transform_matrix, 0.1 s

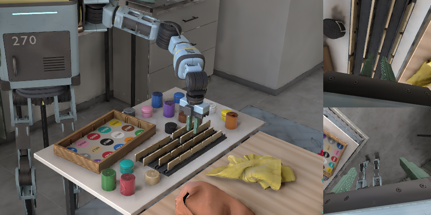R 385 -197 371, 0 0 -100, 0 -100 0, 110. L 482 561 83, -1 0 -100, 82 57 -1, 22. Base. Camera 2035 0 1025, -86 24 -46, 25 97 3
right matrix: 1.000 0.001 0.002 0.385 0.001 -1.000 -0.002 -0.197 0.002 0.002 -1.000 0.371; gripper: 0.110
left matrix: -0.572 0.820 -0.010 0.482 0.820 0.572 -0.003 0.561 0.004 -0.010 -1.000 0.083; gripper: 0.022
base: 0.000 0.000 0.000

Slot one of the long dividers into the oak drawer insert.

right matrix: 1.000 0.001 0.001 0.385 0.001 -1.000 -0.002 -0.197 0.001 0.002 -1.000 0.371
left matrix: -0.562 0.827 -0.007 0.483 0.827 0.562 0.002 0.564 0.006 -0.005 -1.000 0.077
